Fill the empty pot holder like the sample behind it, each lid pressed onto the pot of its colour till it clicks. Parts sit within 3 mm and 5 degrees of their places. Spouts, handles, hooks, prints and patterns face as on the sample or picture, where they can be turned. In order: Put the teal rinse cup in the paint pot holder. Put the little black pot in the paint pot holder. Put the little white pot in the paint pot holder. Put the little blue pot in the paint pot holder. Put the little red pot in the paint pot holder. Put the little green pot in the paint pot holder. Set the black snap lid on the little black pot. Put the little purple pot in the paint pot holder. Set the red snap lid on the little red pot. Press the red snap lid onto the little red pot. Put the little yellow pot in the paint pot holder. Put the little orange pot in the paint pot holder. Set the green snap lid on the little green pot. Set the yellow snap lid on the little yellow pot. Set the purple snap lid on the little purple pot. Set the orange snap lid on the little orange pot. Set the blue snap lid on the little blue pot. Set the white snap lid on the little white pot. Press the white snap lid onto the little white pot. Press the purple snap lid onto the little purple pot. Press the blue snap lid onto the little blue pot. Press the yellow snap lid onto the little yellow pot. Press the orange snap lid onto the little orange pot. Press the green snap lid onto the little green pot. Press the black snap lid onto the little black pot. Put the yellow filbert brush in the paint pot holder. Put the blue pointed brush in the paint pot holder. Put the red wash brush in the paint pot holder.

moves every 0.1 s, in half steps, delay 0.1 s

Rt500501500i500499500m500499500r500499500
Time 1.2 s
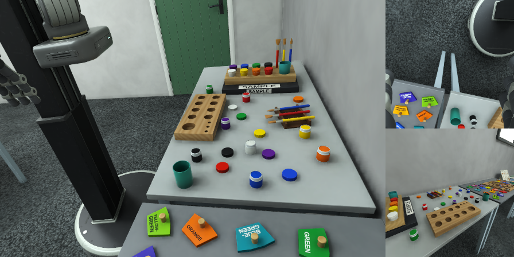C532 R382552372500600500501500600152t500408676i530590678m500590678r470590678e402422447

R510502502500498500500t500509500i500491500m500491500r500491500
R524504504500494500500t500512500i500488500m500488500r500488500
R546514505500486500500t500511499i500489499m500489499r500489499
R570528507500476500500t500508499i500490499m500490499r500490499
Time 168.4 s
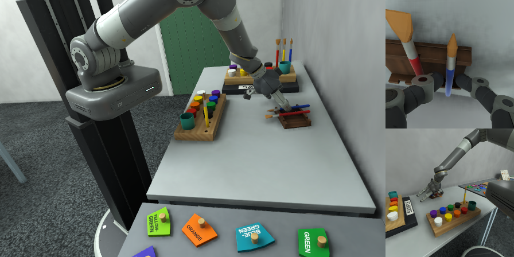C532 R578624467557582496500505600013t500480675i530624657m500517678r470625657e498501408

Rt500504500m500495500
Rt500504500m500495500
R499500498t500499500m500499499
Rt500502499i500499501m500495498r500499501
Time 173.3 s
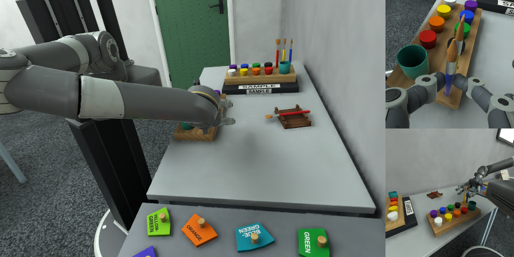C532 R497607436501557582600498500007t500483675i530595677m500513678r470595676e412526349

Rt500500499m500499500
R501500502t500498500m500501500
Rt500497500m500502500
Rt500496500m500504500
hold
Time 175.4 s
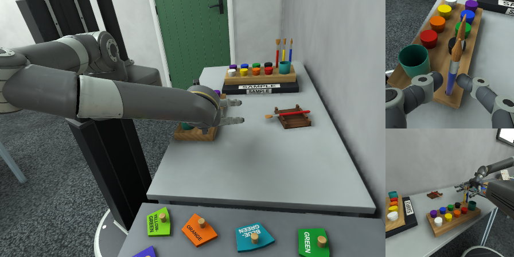C532 R497606434501557582600498500018t500478676i530624657m500520678r470624657e410525349

R545494474482478484500
R564500486472470478500
R573506495468466473500
R574506503466464470500
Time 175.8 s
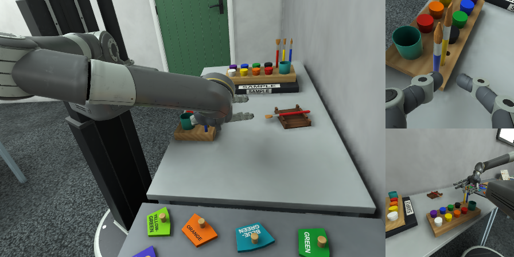C532 R507605428496570572597487519018t500478676i530624657m500520678r470624657e427517351

R575508509466462470500e588466523
R575508514466462470500
R572508517464464470500
R569510521464464470500
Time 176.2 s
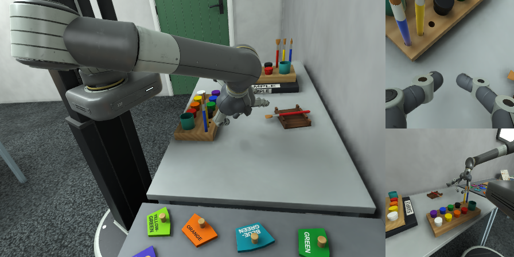C532 R524607430495586550582475551018t500478676i530624657m500520678r470624657e447509358

R567510526466464470500
R567510530465464468500
R565510536465464468500e569460558
R561510540466462470500e566464562
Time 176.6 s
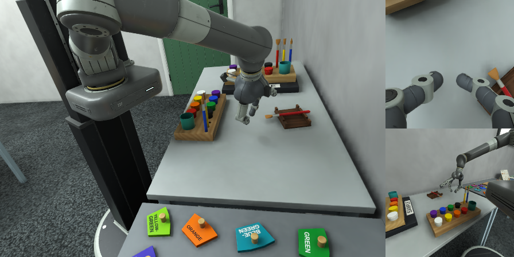C532 R540610436506597525557476578018t500478676i530624657m500520678r470624657e464500370

R558510544466462470500e565460569
R555510547465464468500e562460575
R552512549465464468500e560466580
R550514550466464470500e559474583
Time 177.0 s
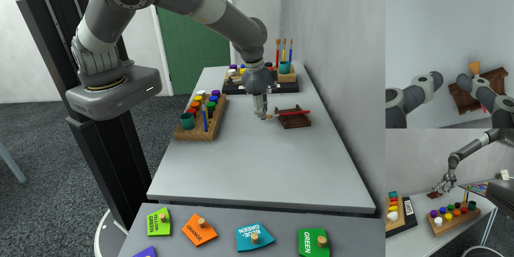C532 R553612445524597504527489596018t500478676i530624657m500520678r470624657e478492386

R547516549467464471500e555484580
R537518540473470475500
R524518528483480482500
R512512512491490491500
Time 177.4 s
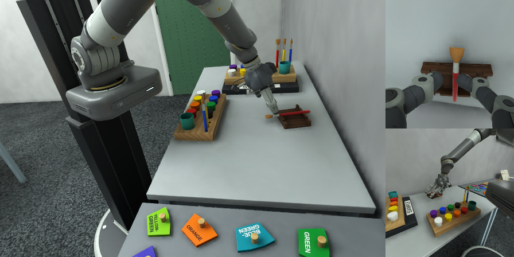C532 R564616455543590492503508600018t500478676i530624657m500520678r470624657e488491401

hold
hold
hold
hold
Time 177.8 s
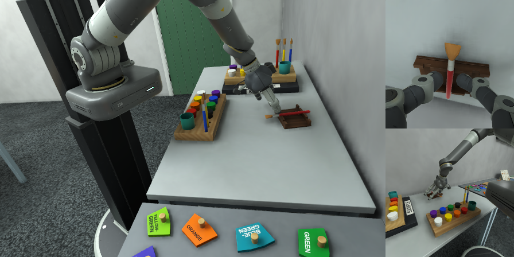C532 R565617456545589491500510599018t500478676i530624657m500520678r470624657e489491401

hold
R497512499
R497522499
R500530500
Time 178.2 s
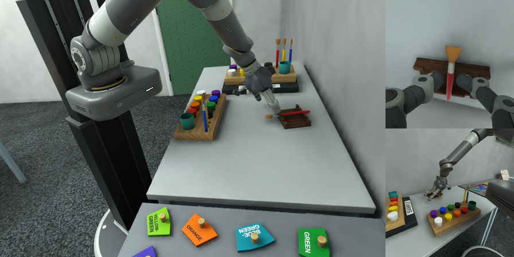C532 R564619456545589491500510599018t500478676i530624657m500520678r470624657e490493401

R500530500t500503500m500496500
R500522500t500504500m500495500
R500512500t500504500m500495500
Rt500504500m500495500
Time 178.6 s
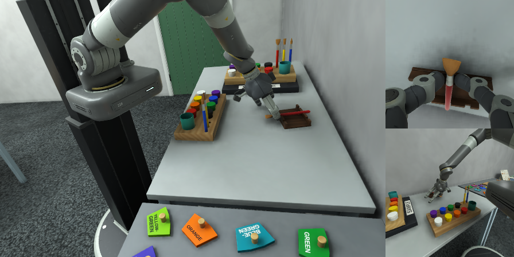C532 R565624456545589491500510599011t500481675i530624657m500516678r470624657e492496402

Rt500504500m500495500
Rt500499500m500499499
Rt500502499i500498501m500495498r500498502
Rt500505498i500493506m500491496r500495505
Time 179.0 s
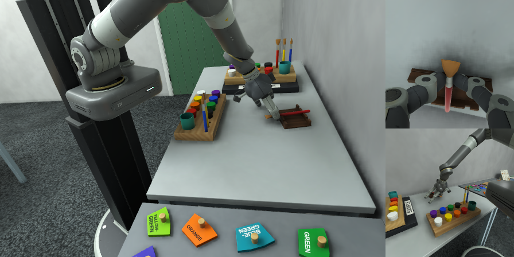C532 R565624456545589491500510599008t500482676i530624658m500514678r470624657e492496402

Rt500507497i500492506m500489495r500493506
R500498500i500492506r500492506
R500484500t500507497i500492506m500490496r500492506
R498466501i500492505r500492506
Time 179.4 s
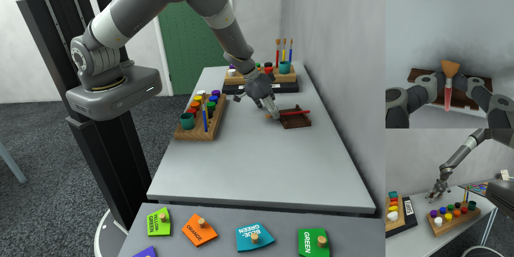C532 R565623456545589491500510599006t500483675i530614665m500513677r470615664e492495402

R492450502498500505500i500492505r500492505e478466499
R486442498497498512500t500507498i500492505r500492505
R479448497495494522500i500492504r500492505
R471460498492492530500i500492504r500492505
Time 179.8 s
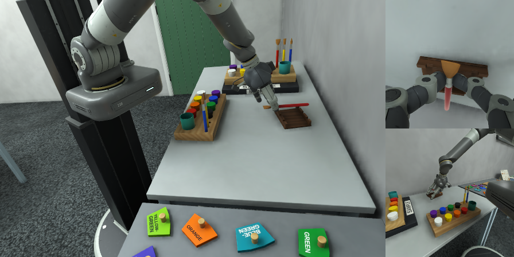C532 R561612455537592490497513599006t500483675i530604671m500513677r470606671e486487402

R463468502490492536500i500493504r500492504
R459472502490492536500
R456478501492492535500i500496503r500496502
R455480499492492535500i500496502r500496502
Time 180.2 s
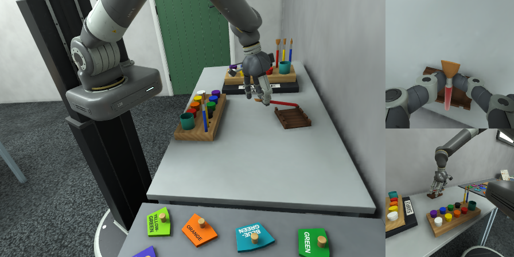C532 R552605455514598485486517598006t500484675i530598675m500513678r470598675e486483406

R455480499490492536500
R456480501490492536500
R456480501490492536500e518508520
R453480500491492537500e519510522
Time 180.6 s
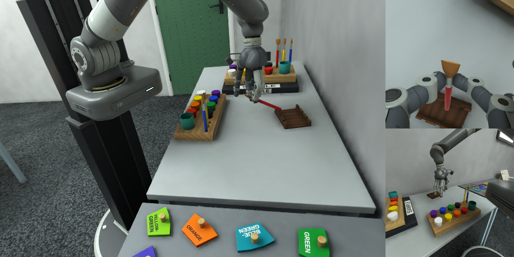C532 R541601455490597478475519595006t500484675i530594676m500513678r470595677e488484410

R453482500491492537500
R454482502490492536500
R456480501490492536500
R454480502492492535500
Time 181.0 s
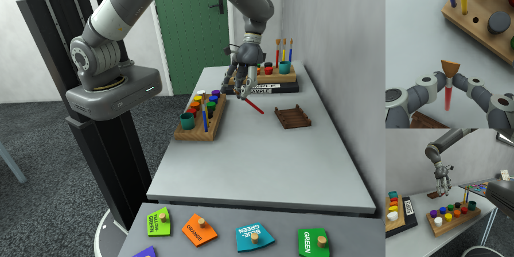C532 R531596455466590471464516592006t500484675i530594676m500513678r470595677e492485417

R453482500490492536500
R455484499489492534500
R454484502489492534500
R453482500490492536500
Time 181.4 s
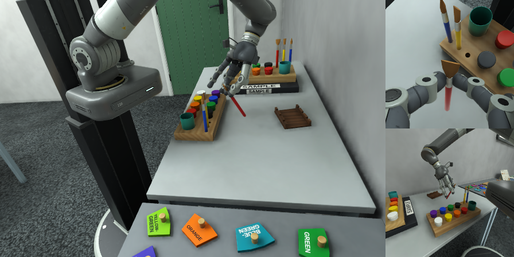C532 R520592455447576462454512588006t500484675i530594676m500513678r470595677e495486424

R453482500490492536500
R454484502490492536500
R453484500491492533500
R455488499491492533500
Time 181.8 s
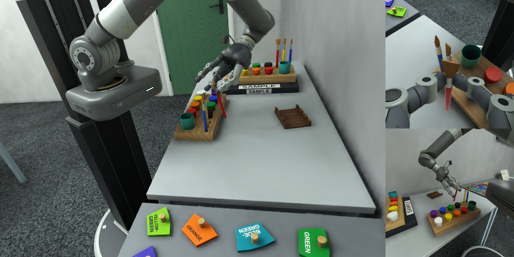C532 R510588455432558454446505584006t500484675i530594676m500513678r470595677e499489432

R460498499492494526500e516520521
R471506498494496516500
R483506497497498508500
hold
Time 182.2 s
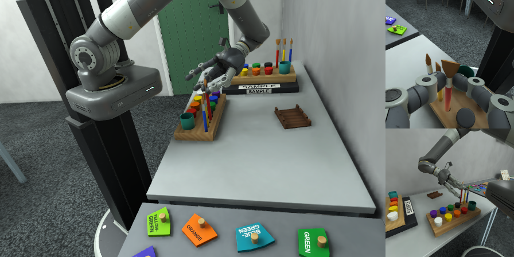C532 R503588454427546449443500582006t500484675i530594676m500513678r470595677e501492435

R500500500
hold
hold
R500504500
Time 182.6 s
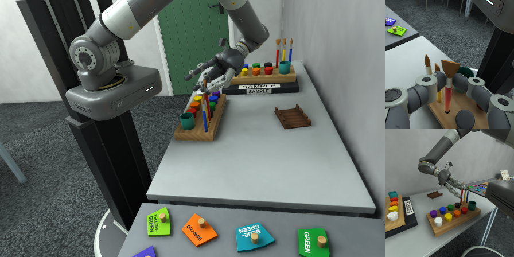C532 R503588454427546449443500582006t500484675i530594676m500513678r470595677e501492436

R500510500501498502500
R500514500
R500514500
R500518500
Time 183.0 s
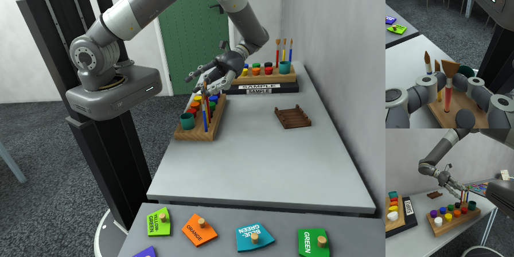C532 R503590454427545449443500582006t500484675i530594676m500513678r470595677e502494436

R500522500
R500524500
R500524500
R500516500
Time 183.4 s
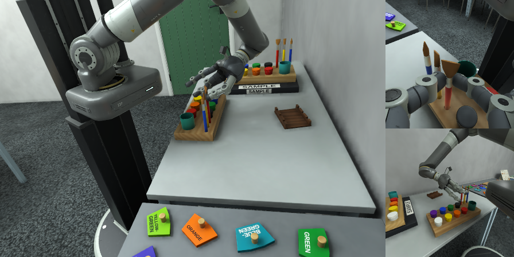C532 R503596454427545449443500582006t500484675i530594676m500513678r470595677e505498436

R500508500t500505498m500492497
Rt500502499m500497499
Rt500499500m500501500
Rt500498500m500502500
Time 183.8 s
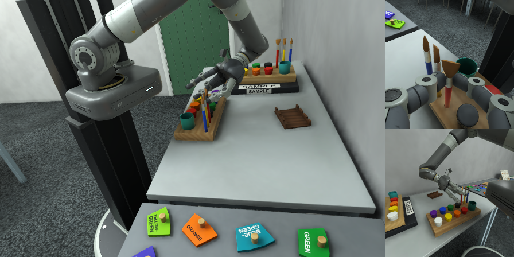C532 R503597455427545449443500582008t500483675i530594676m500514678r470595677e505499436

Rt500497500m500503500
Rt500496500m500503500
Ri500504498m500504500r500504498
Ri500515492r500517491
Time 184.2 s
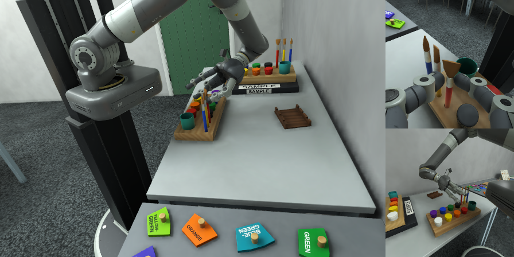C532 R503597455427545449443500582015t500479676i530595676m500517678r470595676e505498436

Ri500520489r500520488
Ri500519488r500520487
Ri500515490m500501500r500513490
Ri500510492r500510492
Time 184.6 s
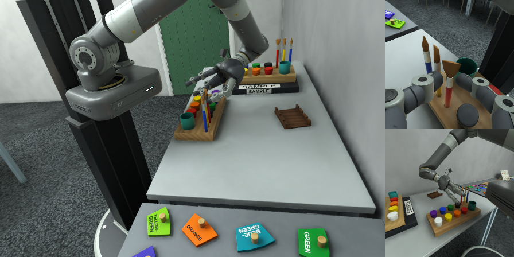C532 R503597455427545449443500582018t500478676i530617663m500519678r470618662e505498436

Ri500507494
hold
Rt500499500r500501499
Rr500501499
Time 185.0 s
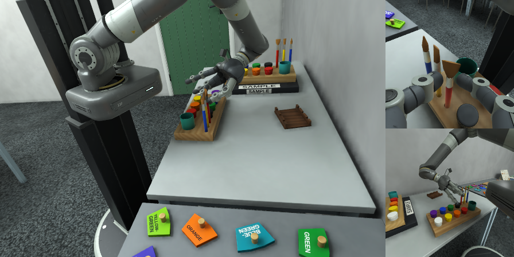C532 R503597455427545449443500582018t500478676i530624657m500520678r470624658e505498436

hold
hold
hold
hold
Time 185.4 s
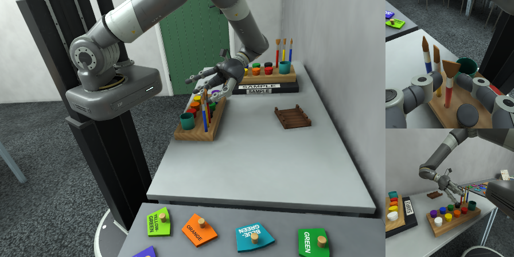C532 R503597455427545449443500582019t500478676i530624657m500520678r470625657e505498436

hold
hold
hold
R498500501499486498500
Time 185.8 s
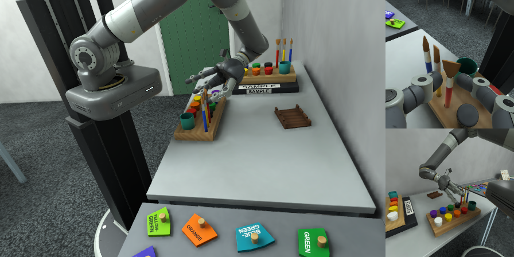C532 R503597455427545449443500582019t500478676i530624657m500520678r470625657e505498436

R497500504499470498500
R494498507500464500500e496490535
R495500504500464500500
R496500502500464500500
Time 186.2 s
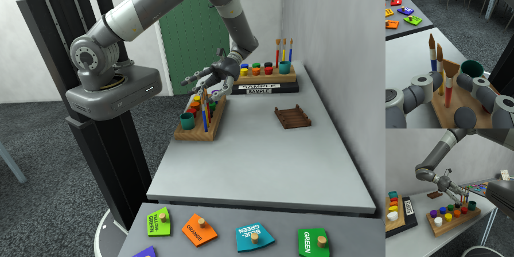C532 R503597455442546432424500565019t500478676i530624657m500520678r470625657e504496443

R495500503500464500500
R495500504500464500500
R495500503500466500500
R495498503500468500500e491488519
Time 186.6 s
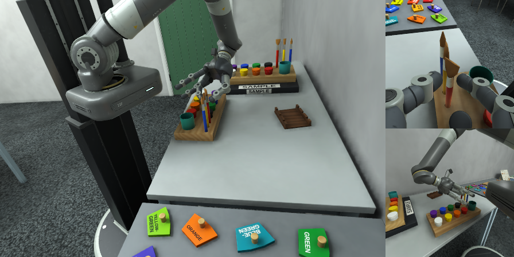C532 R502597455463545419409500542019t500478676i530624657m500520678r470625657e502492450

R496500502500478500500
hold
hold
hold
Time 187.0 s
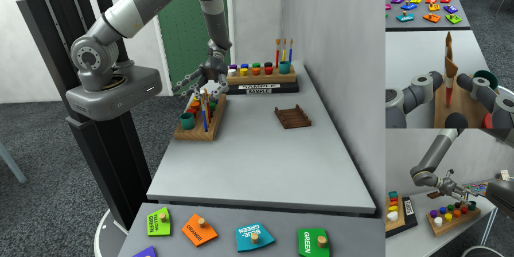C532 R502597455471545416406500533019t500478676i530624657m500520678r470625657e501492451

hold
R500498500
R500496500t500504500m500496500
Rm500495500
Rt500504500m500495500
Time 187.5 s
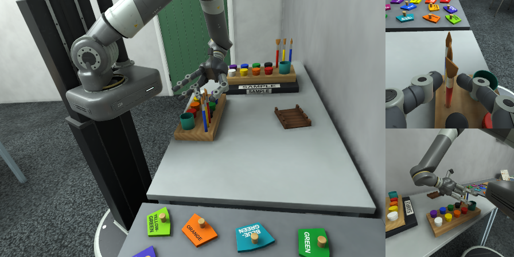C532 R502596455470545416406500533016t500479676i530624657m500518678r470625657e501491451

Rt500504500m500495500
Rt500504500m500495500
Rt500504500m500495500
Rt500501499m500496498r500499501
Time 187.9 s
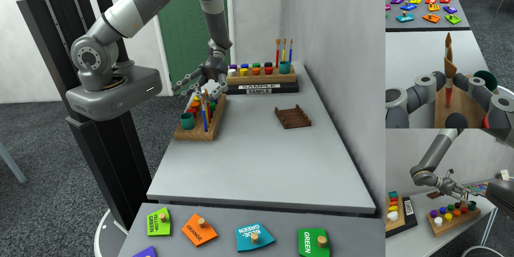C532 R502596455470545416406500533008t500483676i530624657m500514679r470625657e501491451

Rt500504498i500495504m500492496r500496504
Rt500507497i500493506m500488494r500493506
Ri500492506m500489495r500492507
R500500500500502500500t500508497i500492506r500490508
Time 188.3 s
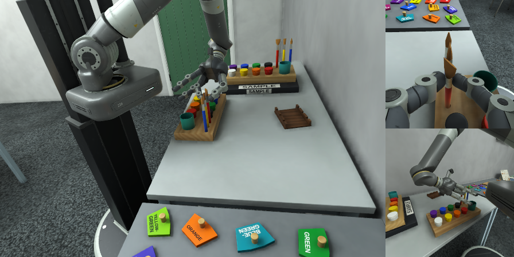C532 R502596455470545416406500533006t500483676i530619661m500512678r470619662e501491451

R502500499500514500500i500492506r500493505
R504500498500526500500i500492505r500494504
R505500496500532500500i500492505
R505500496500534500500i500492505r500495503
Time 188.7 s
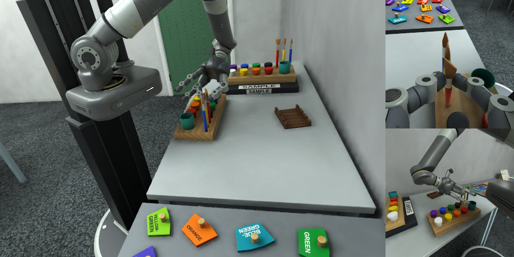C532 R502597455460545421411500545006t500483675i530609668m500512678r470609669e502493448

R505500496500534500500i500492505r500494503
R505500496500534500500i500492504r500494503e510516464
R502500495500532500500i500491504r500495503
R502500495500532500500r500494503
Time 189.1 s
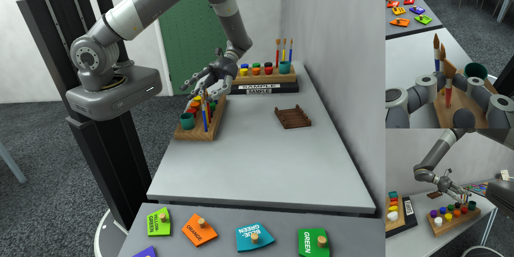C532 R503597455440545434426500567006t500483675i530600674m500512678r470603673e504496441

R502500495500534500500
R503500496500532500500
R503500496500518500500i500499501r500497501
hold
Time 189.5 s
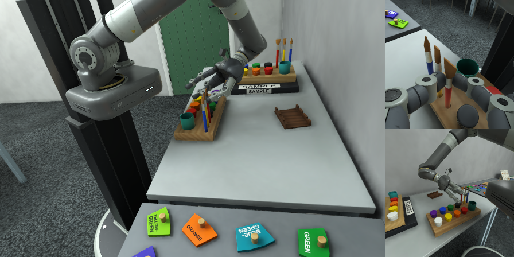C532 R503597454426545450444500583006t500483675i530595676m500512678r470598675e505498435

R498498501500500500500r500497501
hold
hold
R500500500
